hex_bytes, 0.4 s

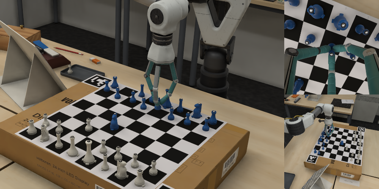R 79 667 1238, 0 100 0, 70 0 -71, 5, tips 0 -9 199, 8 5 199, -8 5 199. Base. Camera 815, 2 46 89, 100 -4 0

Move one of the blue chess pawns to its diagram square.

59F9D57FB7EF7EB803FFF800800800800800800800800800800800800
